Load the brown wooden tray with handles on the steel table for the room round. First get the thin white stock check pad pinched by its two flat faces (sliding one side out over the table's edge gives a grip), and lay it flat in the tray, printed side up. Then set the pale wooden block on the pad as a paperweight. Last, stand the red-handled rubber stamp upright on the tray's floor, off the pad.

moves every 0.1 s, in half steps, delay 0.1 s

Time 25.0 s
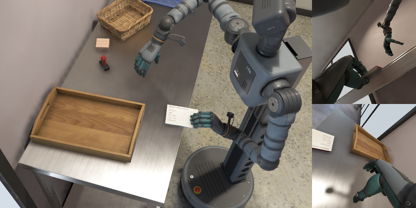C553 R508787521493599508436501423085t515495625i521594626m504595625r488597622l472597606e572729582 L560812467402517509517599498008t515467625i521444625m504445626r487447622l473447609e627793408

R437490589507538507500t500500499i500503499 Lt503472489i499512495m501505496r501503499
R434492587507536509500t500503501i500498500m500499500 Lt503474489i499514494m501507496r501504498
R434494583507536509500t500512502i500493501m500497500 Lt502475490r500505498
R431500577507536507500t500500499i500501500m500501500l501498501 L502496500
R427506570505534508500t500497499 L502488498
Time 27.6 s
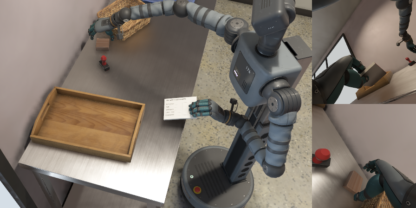C553 R450796574491596528400491498084t515497625i521596626m504596626r488597622l473595607e544735561 L556792467405531509531595497003t516462624i521443625m504445625r487449621l473447609e629789399

L486486497
L468474497500502496500
L445458495499502494500
L429446493497502492500
L421438494497502492500
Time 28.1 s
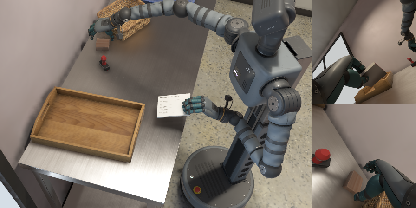C553 R450796574491596528400491498084t515497625i521596626m504596626r488597622l473595607e543735561 L546785467407534509534594496003t516462624i521443625m504445625r487449621l473447609e626788398

L417438494499502492500e438498504
L413446493499504492500e426494505
L409458493499504490500e424488506
L403474492499502490500e422482508
L399486490499502490500e422476508
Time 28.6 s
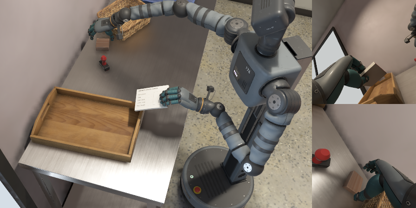C553 R450796574491596528400491498084t515497625i521596626m504596626r488597622l473595607e544735561 L521772466410543511542590493003t516462624i521443625m504445625r487449621l473447609e609787399

L397494490499502488500e423472510
L395496490499502488500e425466512
L395496490499504490500e427462515
L395498490499504490500e430460519
L397506490499502488500e432458527
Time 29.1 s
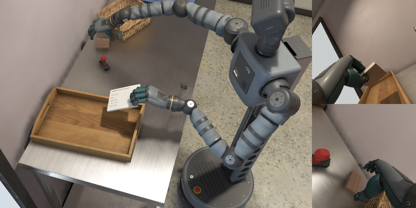C553 R450796574491596528400491498084t515497625i521596626m504596626r488597622l473595607e544735561 L492771464416552514551585490003t516462624i521443625m504445625r487449621l473447609e589779402

L399514490499502488500e437460534
L405524491499502490500e446464544
L419534492497502492500t499479491i499517493
L439542492497502494500
L463550494500500496500
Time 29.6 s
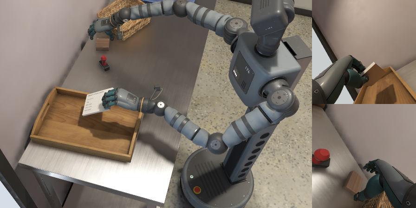C553 R450796574491596528400491498084t515497625i521596626m504596626r488597622l473595607e544735561 L466778463421560515559580487003t516462624i520443625m504445625r487449621l473447609e574769411

L487552495
L502548498e503514534
L506536497e500506522
L506524497e498502516
L504514498e495498511
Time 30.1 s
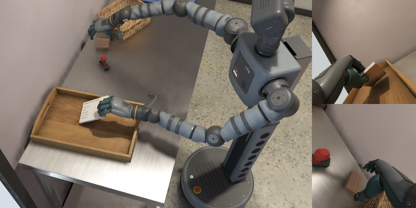C553 R450796574491596528400491498084t515497625i521596626m504596626r488597622l473595607e544735561 L462790462422561515560579487003t516462624i520443625m504445625r487449621l473447609e573772421

L504506498500500498500t499487495i500511496m500504498r500502499e492494505
L506498497499500492500t500498500i500502500m500501500r500501500e491488495
L508494497497500488500t500501500i500499500m500499500r500499500l500499500
L512498497497500486500t500501500i500498500m500498500r500498500l500498500
L514506497496500482500t500501499i500497499m500497499r500497500l500497500
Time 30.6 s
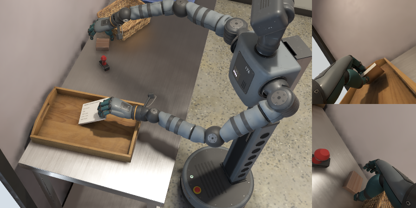C553 R450796574491596528400491498084t515497625i521596626m504596626r488597622l473595607e544735561 L462792462426566514565575486006t516465625i520442626m504444625r487448621l473447609e572770419

L512510497496500482500t500501499i500497500m500497500r500497500l500497500
L512512497496500482500t500506499i500493500m500492500r500493500l500491500
L512516499496500482500t499513500i500488501m500487501r500483500l500487500
L510518497498500482500t499518500i501484500m500484500r500481500l500480500
L510518497498500482500t499513500i501489500m500488500
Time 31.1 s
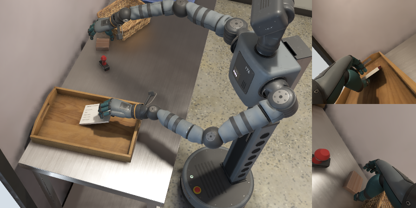C553 R450796574491596528400491498084t515497625i521596626m504596626r488597622l473595607e544735561 L465796462439578511576562484026t515474624i520432626m504433625r487435621l473435610e569763414

L508518497496500482500t500506500r500492500l500489500
L506522497496500482500
L506520499496500482500t500499500
L506514499496500482500
L506508497496500484500
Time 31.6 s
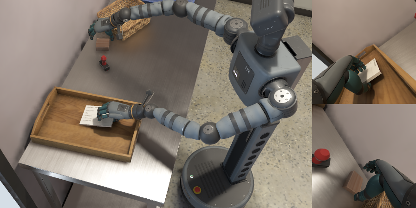C553 R450796574491596528400491498084t515497625i521596626m504596626r488597622l473595607e544735561 L467803461453588508586548482044t515484624i521424625m504424625r487424621l472421610e565757415

L510504497499500486500
L516502496499500488500
L522500496497500490500
L524496496497500492500
L522488496499500492500
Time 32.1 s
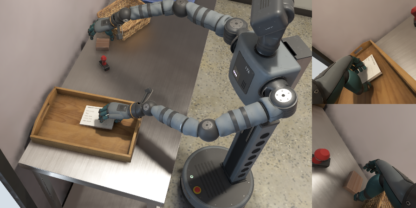C553 R450796574491596528400491498084t515497625i521596626m504596626r488597622l473595607e544735561 L470804461464593506591537481044t515483624i521424625m504424625r487424621l472421610e563752414

L518478494499500492500
L514466497499500494500
L512464497499500494500
L508478499
hold
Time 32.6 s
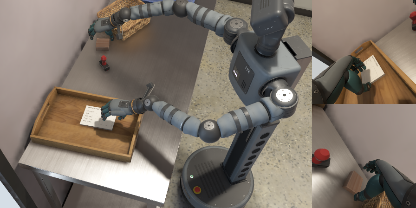C553 R450796574491596528400491498084t515497625i521596626m504596626r488597622l473595607e544735561 L473797460469595505593531480044t515483624i521424625m504424625r487424621l472421610e563747410

hold
hold
R508508497 L508484495
R508520497t500501500i500498500m500498500r500498500l499491503 L515466492e499478486
R508532497t500503500i500496500m500495500r500496500l499487503 L527448485e501468472
R508540495i500496500r500496500l500489502 L538438478500498500500t500503500i500497500m500497500r500497500l500497500e510466459
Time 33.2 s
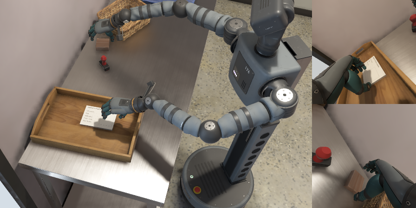C553 R450799574491596528400491498084t515497625i521596626m504596626r488597622l473593607e544736561 L474794459469595505593531480044t515483624i521424625m504424625r487424621l472421610e563744408

R508536495t500503500i500496500m500495500r500496500l500494500 L553446465500494500500t500508500i500492500m500491500r500491500l500493500e521472446
R508526497t500503500i500496500m500495500r500496500l500496500 L567460451500490500500t500514500i500486500m500486500r500486500l500488499
R506512497i500496500m500495500r500496500l500495500 L580474440500488500500t500515500i500485500m500485500r500485500l500487497
R506502497t500503500i500496500m500495500r500496500l500495500 L588482433500486500500
R506498495500498500500t500503500i500496500m500495500r500495500l500495500 L590486431500486498500
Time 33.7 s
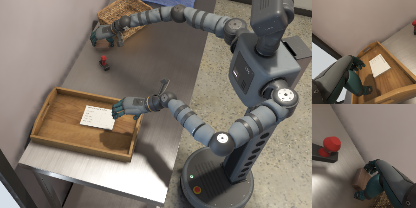C553 R450807574491596528400491498071t515502625i521589626m504588626r488590622l472580609e542741558 L489781448468595503594532487069t515495624i521411626m504411625r487410622l472409608e571738390

R506498497i500496500m500495500r500495500l500495500 L590486431500486498500e560488440
Rt500503500i500496500m500495500r500495500l500495500 L588488431500484498500l500499500
Ri500496500m500495500r500495500l500495500 L588488431500484498500
Rt500498500i500496500m500500499r500495500l500495500 L590488433500486498500
R506496497i500495500m500501500r500495500l500495500 L590486431500486500500
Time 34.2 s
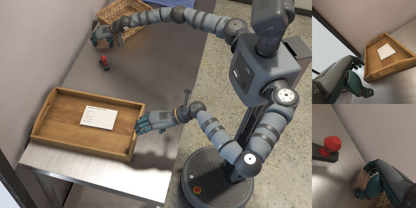C553 R450807574491596528400492497063t515505625i521583626m504583626r488583622l472572609e542741557 L513777429469595499595531500079t515500624i521406626m504406625r487406622l472404607e589736373

R506490497i500495500r500500499l500495500 L586486431500486500500e593486463
R506480497t500504500i500499500m500499500r500499500l500510500 L580488438500486498500e590484471
R506464497t500515500i500496499m500496499r500498500 L563492451500490498500e573486483
R504452498t501524499i500492499m500493499 L543496466500492498500
R504452500t501524499i500488499m500493499r500497500 L522498482
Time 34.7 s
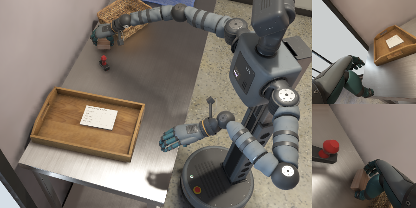C553 R451804574491596528400491497062t515504625i521581626m504582625r488580622l472575610e543739559 L534774413469595495594532512079t515500624i521406626m504406625r487406622l472405607e614733363

R504464498t501523498i500486498m500491499r500497500l501500500
R504480498i499485498r500497499l500498500
Rr500497499
Rr500497500l500499500
hold
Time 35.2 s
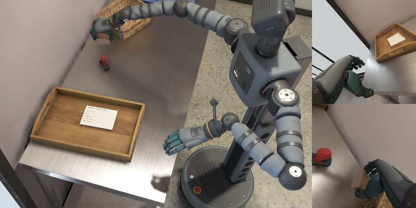C553 R451796574491596528400491497060t515506625i521581625m504582625r488575621l472577609e544736561 L536774410470595494594531514079t515500624i521406626m504406625r487406622l472405607e617732363

hold
Rr500498500
R503494492500498502500
R506486477502494502500r499500500
R508474457502486502500r500502500
R512462435502478502500
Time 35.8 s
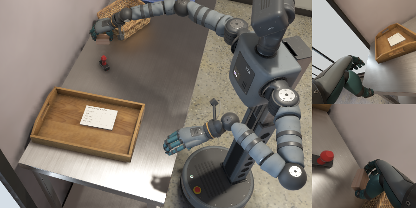C553 R451794571489595528401491494060t516506625i521581625m504582625r487572621l472577609e545735562 L536774410470595494594531514079t515500624i521406626m504406625r487406622l472405607e617732363

R512452418504472504500
R513450408504470504500t500523498r500498500e505476508
R513454404504468504500
R512462402504468504500
R512474400504466504500r500501500
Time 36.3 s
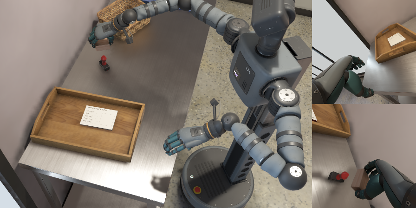C553 R453782547478594528407488466060t515506625i521581625m504582625r488572621l472577609e548730566 L537774410470595494594531514079t515500624i521406626m504406625r487406622l472405607e617732363

R512486398504464504500
R514492396505464506500 L504498500
R513496394505464506500
R513496394504464504500
R514496396504464504500e473498467
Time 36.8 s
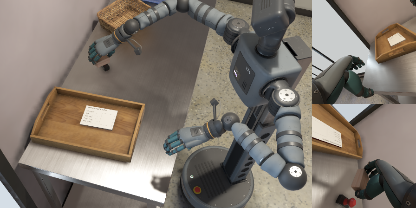C553 R455779519465591523424487436060t515506625i521581625m504582625r488573621l472577609e545730562 L537773410470595494594531514079t515500624i521406626m504406625r487406622l472405607e617732363

R514496396505464506500e470494463
R512498396505464506500
R512506398504464504500
R512516402504464504500
R513528404505466506500
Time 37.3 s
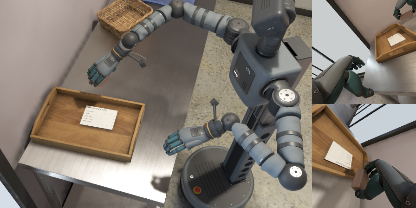C553 R457780490456589513451488414060t515506625i521581625m504582625r488574621l472577609e537729552 L537773410470595494594531514079t515500624i521406626m504406625r487406622l472405607e617732363

R513538406505468506500
R511546412504470504500
R510548421502472504500e481526436
R508550441502478504500
R506550463502486504500
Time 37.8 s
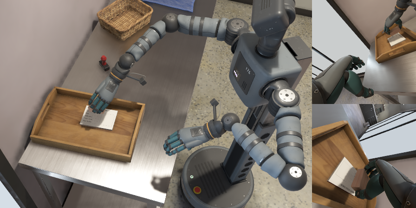C553 R459792465450587503478491403060t515506625i521581625m504582625r488574621l472577609e531735536 L537773410470595494594531514079t515500624i521406626m504406625r487406622l472405607e617732363

R506548483500492502500
R506538495
R504526502
R504514502
hold
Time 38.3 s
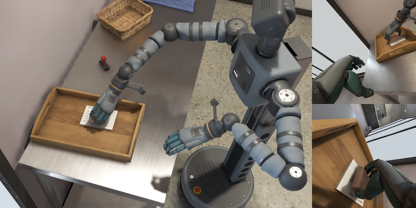C553 R459803461449586501483491402060t515506625i521581625m504582625r488573621l472577609e531743530 L537773410470595494594531514079t515500624i521406626m504406625r487406622l472405607e617732363

hold
Rt500523498r500499500
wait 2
Rt500512499i500493499m500495499
Rt501500500i501500500m500499500r501500500
Rt500499500i500501500m500501500r500501500l500501500
R504500504t500499500i500502500m500502500r500503500l500502500
R504496504t500499500i499502500m500503500r500504500l500503500
R504490502t500498500i500503500m500503500r500505500l500504500
R504474502t500493500i500512500m500511500r500514500l500513499
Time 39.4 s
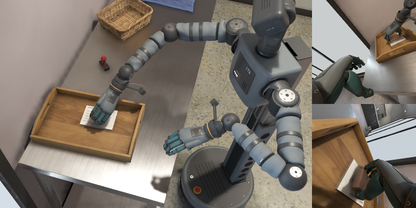C553 R459803461449586501483491402065t515504624i521583625m504584625r487575621l472578609e531743530 L537773410470595494594531514079t515500624i521406626m504406625r487406622l472405607e617732363

R504458504t500504500i501497500m500497500r500500501l500503500
R504450516498506498500t500511500i501493500m500493500r500497500l500496500
R501450534497512494500t500511500i500489500m501488500r500495500l500495500
R500462560495522488500t500511500m500495500r500497500l500496500e508472539
R498476585490532485500t500504500i500496500m500495500r500499500e515476553
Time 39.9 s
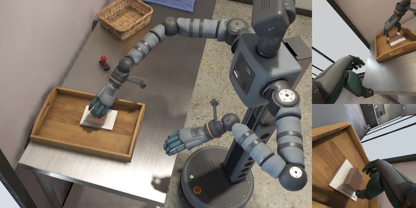C553 R459792465451587502479490403056t515510625i521581626m504581626r487578622l472581609e531737535 L537773410470595494594531514079t515500624i521406626m504406625r487406622l472405607e617732363

R496486603488538483500t500504500e520484558
R497490607488540481500t500499500i500499500m500499500
R495490609488542481500t501506499i500496499m500498499
R495490609488542483500t500502500i500499500m500500499
R495490609488540483500t500504500i500498500m500499500
